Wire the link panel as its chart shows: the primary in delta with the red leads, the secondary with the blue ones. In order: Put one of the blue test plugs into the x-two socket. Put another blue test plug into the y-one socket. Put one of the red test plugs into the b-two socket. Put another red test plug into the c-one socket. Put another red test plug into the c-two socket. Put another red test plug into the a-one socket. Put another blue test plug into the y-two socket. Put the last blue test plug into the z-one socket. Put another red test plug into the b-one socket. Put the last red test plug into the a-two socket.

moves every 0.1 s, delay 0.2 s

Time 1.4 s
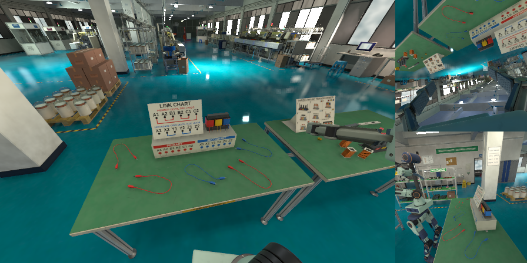C537 R587545308520550584402503521138e583563180

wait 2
R499500501
R496499504
R494499507499499499500
R491499509499499498500e496488503
R489499511499499498500e492484503
R486500513498498498500e493481505
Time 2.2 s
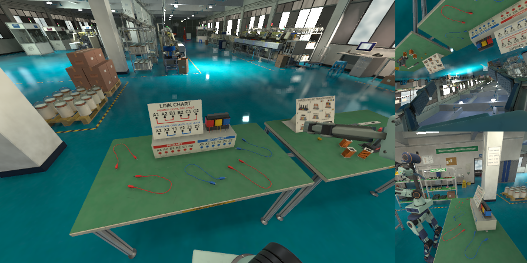C537 R585544310519550584402504520138e582559181

R485500517498498498500e493479507
R483501519498498497500e492477509
R479502521498497497500e491475511
R477505523497497498500e489472513
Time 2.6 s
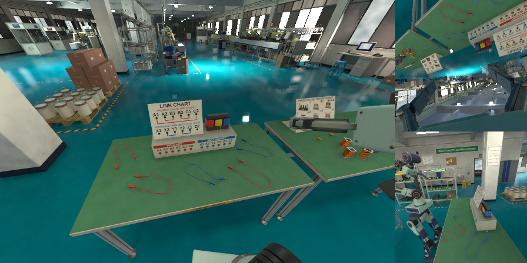C537 R579544317519552583402508518138e578550184

R476508525497497498500e488471515
R474510527497496497500e487470518
R472513527496496498500e485470520
R471518528495496498500e483469524
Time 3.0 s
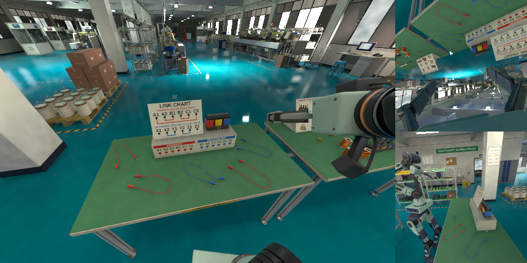C537 R569547328518555581402513513138e573537191

R470522530495496498500e483469527
R469526530495495499500e482469530
R468530529494495500500e480470533
R469534528494496500500e479472535
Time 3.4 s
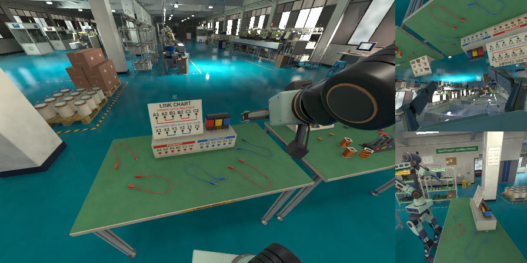C537 R556555341515561578402517506138e564522204

R469539527493496500500e478474539
R469544525493496501500e478476542
R470548523492496502500e478479544
R471552519492496502500e477482547
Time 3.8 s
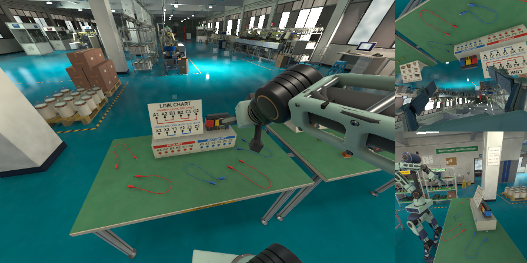C537 R543571353511569571402517499138e555510221

R473554516492497503500e478486548
R474557512491499504500e477489550
R476558509491501506500e478494550
R476560506492506511500e479497551
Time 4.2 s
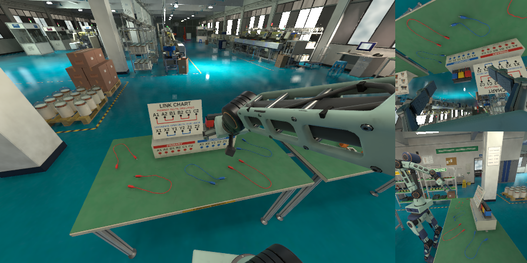C537 R530594361506578562401513493138e544503243

R478559503492515517500
R481557502491529526500
R486547505492543534500e492507545
R493533508494551537500e501507536
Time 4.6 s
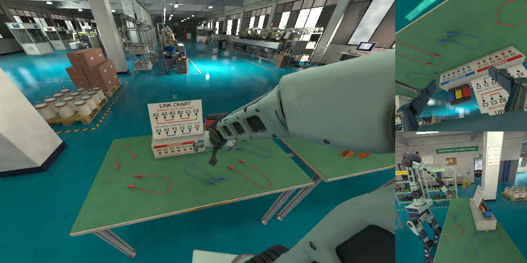C537 R520620364498586551401492509138e535504266

R499522510496554536500e506506528
R503516512496553534500e509506523
R508512513496551532500
R512509513496550530500
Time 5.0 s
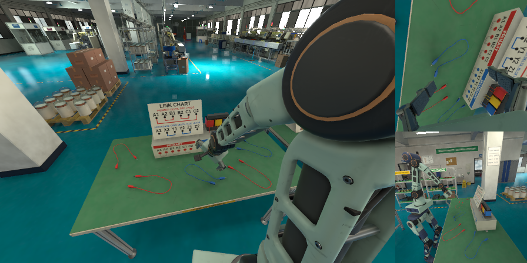C537 R518634368489586550451452573138e537507280

R514509511497548528500
R516509509497545526500
R518508508497542524500
R518507506498539522500
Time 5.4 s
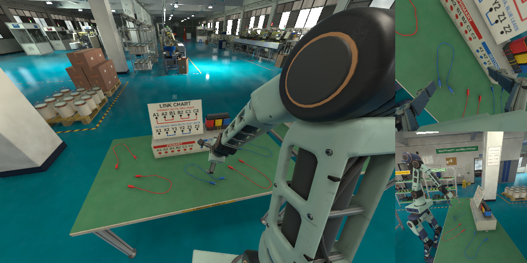C537 R523639373490584554536453580138e542509286

R517507504498536520500
R517507503498533518500
R516507502498529515500e513504506
R513506500498524512500e513504505
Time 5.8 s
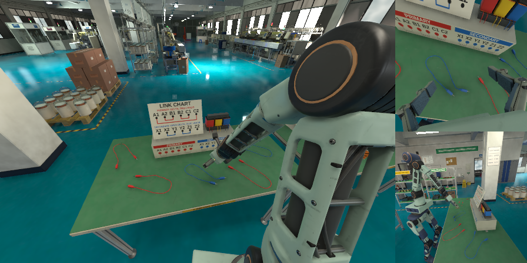C537 R531642375495583556587476544138e548511290

R512505499499521511500e510503504
R510503500499517509500e507502503
R507503500499512506500e505502502
R504502499500508504500
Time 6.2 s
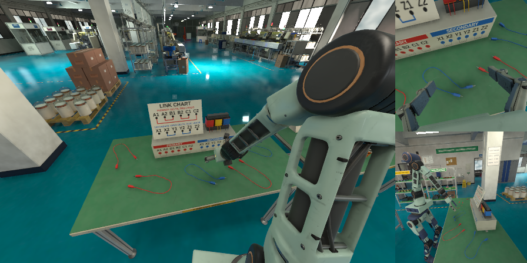C537 R537645375499584555599495509138e553513292

R502501499500504502500
hold
R500500500500500500500
hold
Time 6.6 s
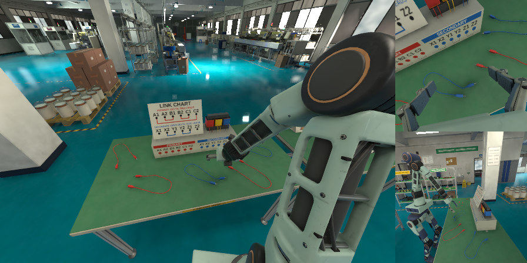C537 R539645375501584555600500499138e554513292

hold
R500501500500502500460
R500503499500505500460
R500507498500511500460
R500511497499519500460
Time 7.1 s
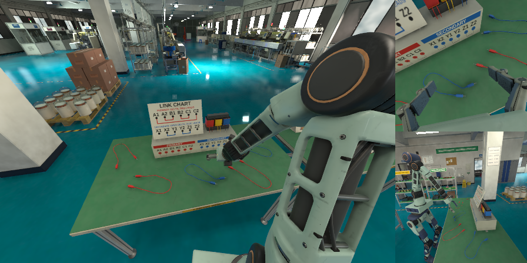C537 R539646375502584555600500496134e553513293

R500515496499526500460
R500517495500530499460
R500518494500532499460e487518530
R501519494499533500460
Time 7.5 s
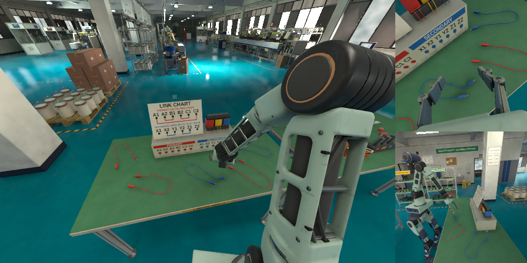C537 R539651374519584551594501465080e547517302

R501519495499533500469
R501519495500533500500
R501519495500533500500
R502518496500531500500
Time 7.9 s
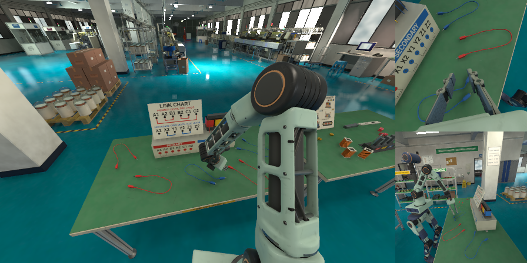C537 R539659371541584535565500424027e541527315

R502516497500527500500
R501512498500522500500
R501507499500514501500
R501504499500507501500
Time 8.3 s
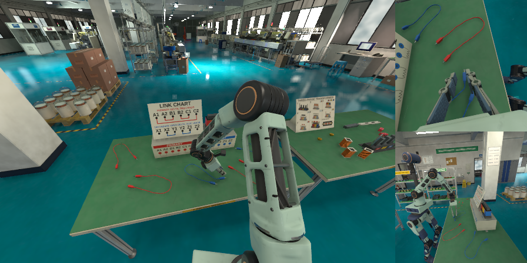C537 R540667370552584514526500403027e539537324

hold
hold
hold
R500503501500500500500
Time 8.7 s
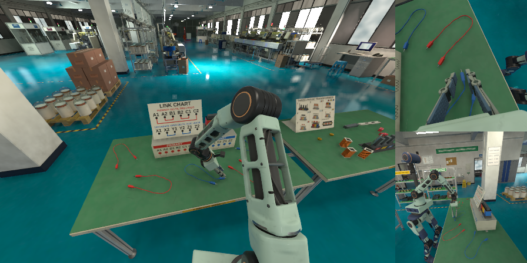C537 R540668369553585508516500401027e539538325

R500507500500501500500
R499515500500502500500
R499521500500503500500
R499523499
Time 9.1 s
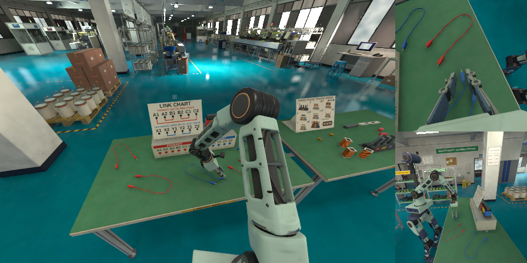C537 R540671370553585507514500401027e538541327

R499520500500501500500
R500515500
R500512500
R500508500
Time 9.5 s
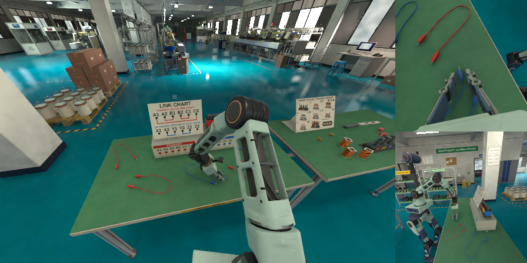C537 R540680369553584506511499401027e537548331

R500506499
R500506500500500500490
R500506500500500500490
R500506500500500501490
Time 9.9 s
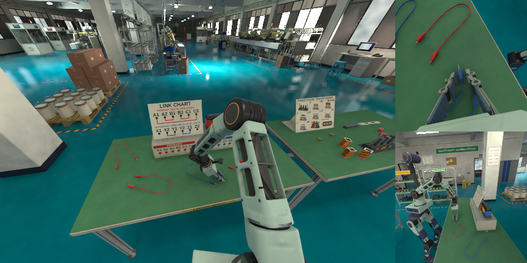C537 R540681370554584506511500401027e536549332

R500506501500500501490
R499506501500500501491
R499505501500500501486
hold
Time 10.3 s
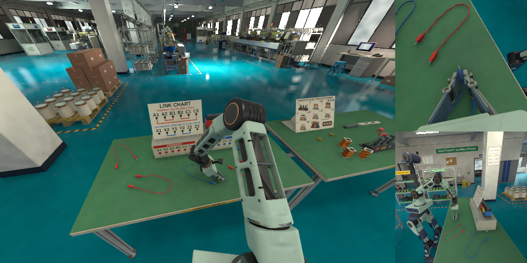C537 R540681370554584506511500401012e536549333

hold
hold
hold
R499504501
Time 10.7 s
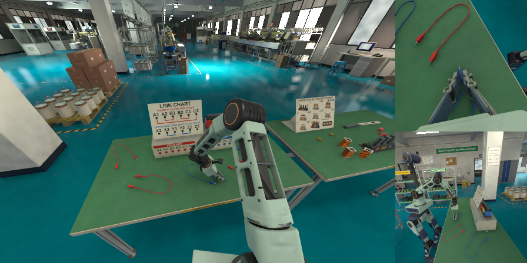C537 R540681370554584506511500401012e536549332

R499502501
R498496503500499501500
R497489505500498501500
R497481508500494500500
R496478512500488500500
R494478517500482500500
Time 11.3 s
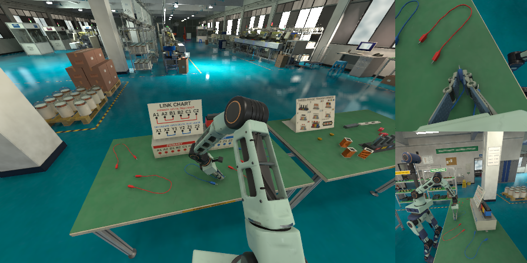C537 R539677371553584508516500401012e537545330

R492480520500476500500
R491481523500471500500
R491483524500469500500
R491486525500468500500
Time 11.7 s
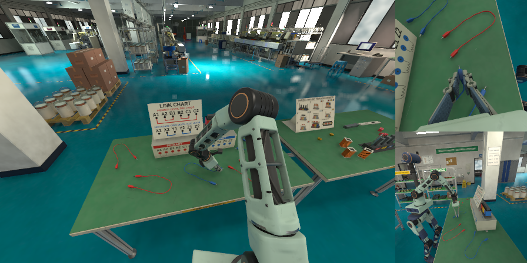C537 R536668380547584526549500413012e538537325

R492489526500467500500
R492494527500467501500e518493493
R492500527500468501500e520499498
R492505527501468501500
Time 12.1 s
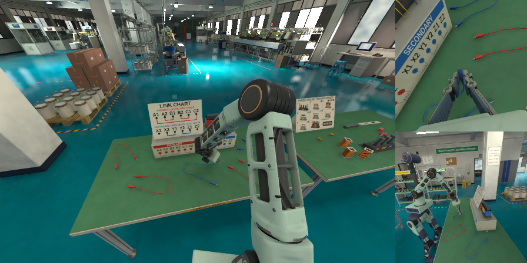C537 R532663391529585545585499447012e544533320

R492508528501467500500
R493509527500469500500
R494510527500472501500
R495510525501478501500
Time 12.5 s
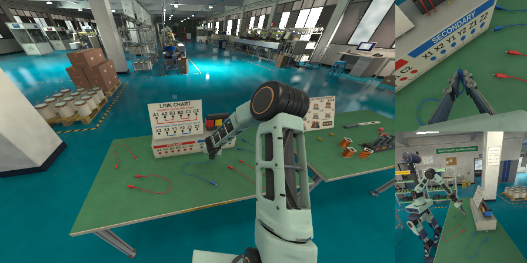C537 R529666403505585553600499492012e550535322

R495509522500485501500
R495507518500491500500
R496505513501496500500
R499503507
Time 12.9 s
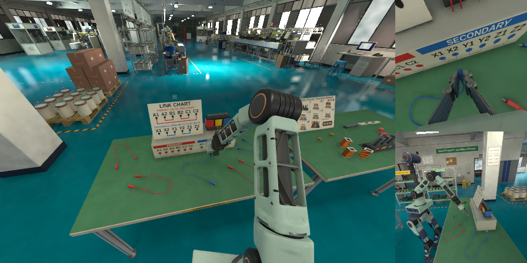C537 R527670413490585552598500518012e549540326

R501501504500500500500
hold
R499500501
hold
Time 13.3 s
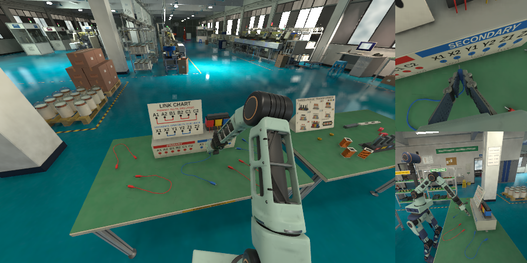C537 R527671415490585552598500519012e547542327

hold
hold
R500500501
R500500503
R499501507
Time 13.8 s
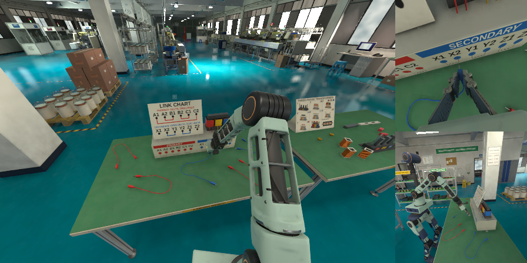C537 R527671415490585552598500519012e546542327

R499500511e467502502
R498499511e465503501
R498497510e473503501
R499499509e482504502
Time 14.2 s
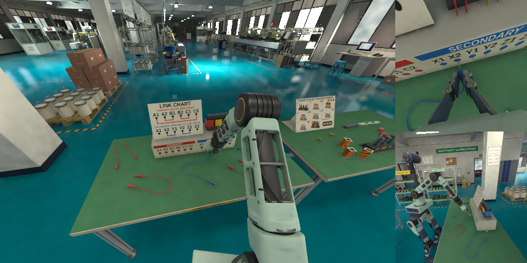C537 R526671418489585552598500519012e535543328

R499500509e486505502
R499501509e488506502
R499501511e487508503
R499501509e491506502
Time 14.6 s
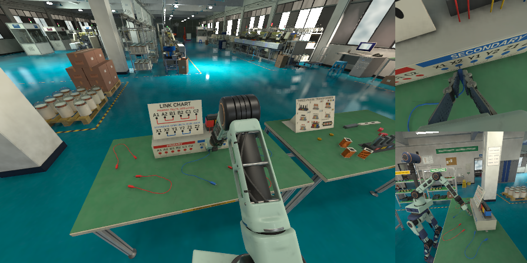C537 R525670422490585552598500519012e528545329

R499501508e495505502
R499501507e499503502
Re501502502
hold
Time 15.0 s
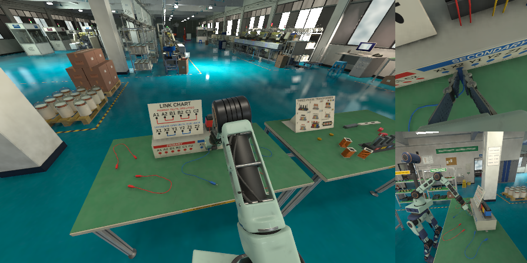C537 R525670424490585551598500519012e525546330

hold
R500501507
R499501508
R499501509
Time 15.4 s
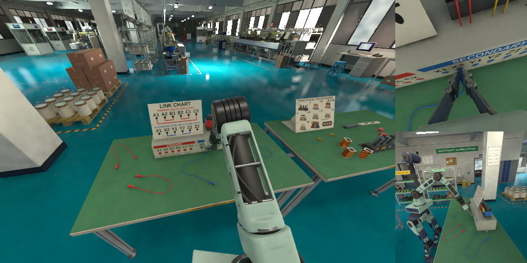C537 R525670424490585551598500519012e525546330

R499501510
hold
hold
R499501508
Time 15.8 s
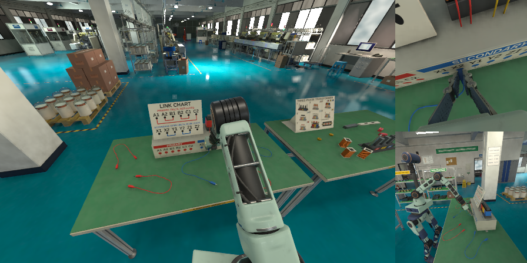C537 R525670425490585551598500519012e524547330

R499501507
R500501504
R500501502
R501501500
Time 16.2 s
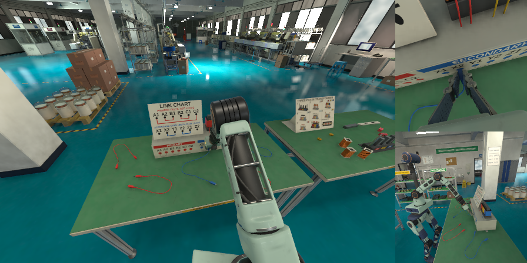C537 R525670424490585551598500519012e525546330

R501501499501500500500
hold
hold
hold
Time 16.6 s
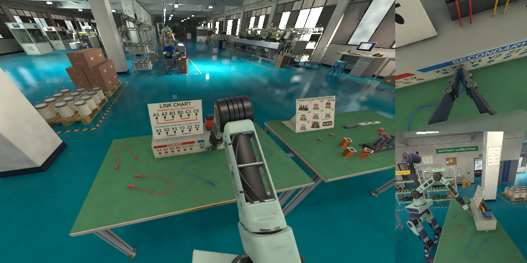C537 R525670424490584553598500519012e528545329

R501501499499500500516
hold
hold
hold
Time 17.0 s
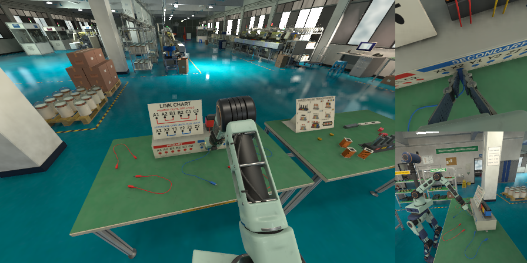C537 R525671424490585552598500519018e527546329

R500499499
R500498499
R500495497
R501492493500501500500
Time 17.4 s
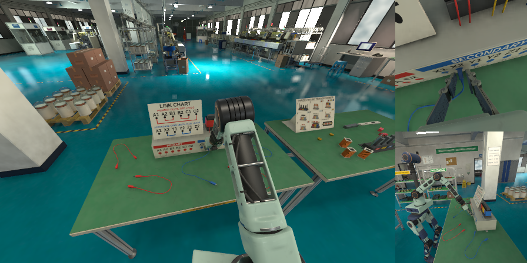C537 R525670423490585552598500519028e527545329

R502488488500504500500
R502486481500508500500e495482485
R500488477500514500500e484482482
R499492474500520499500e462487480
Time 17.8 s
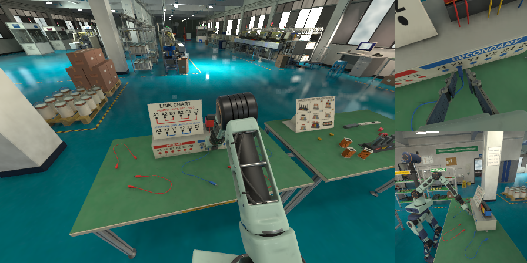C537 R526666419492585552599500515028e527539325

R499495475499523499500e438496477
R499497476499523500500e424508474
R500498478500523500500e421519471
R499498479500524499500e420531467
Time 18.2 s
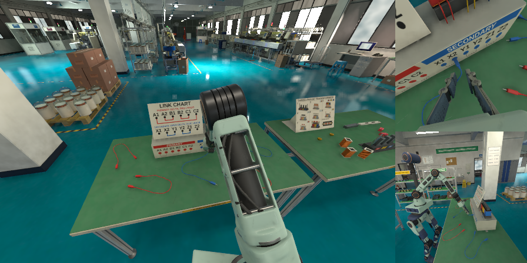C537 R525663409507585552599500486028e505536315

R499497477500526499500e419545462
R499496475500529499500e427553460
R498497473500531499500e442554464
R500499472499533499500
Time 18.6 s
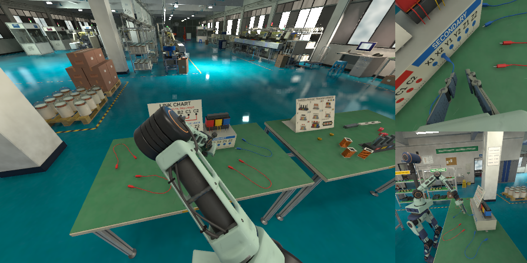C537 R525661398525585546587501450028e473552300

R500501472499534499500
R501505471500534499500
R501507472500533499500
R501509473499533500500e495530502
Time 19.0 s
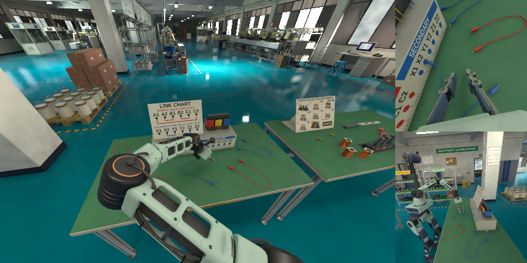C537 R524661386544585527552500415028e459573290

R502510473499533500500e499527507
R502509473500533500500e502520510
R502508474500531500500e504514512
R502508476500528501500e505509512
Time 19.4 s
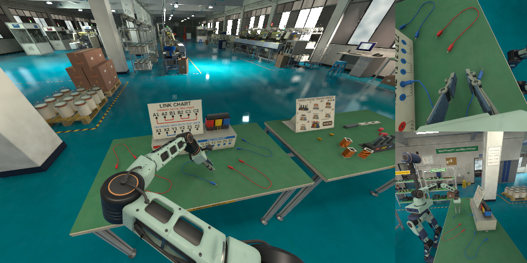C537 R525664374552585503505500400028e458584292

R502507480500524501500e506506513
R502505486499517500500e505504510
R501503492499510500500e503504506
R500501496500505501500
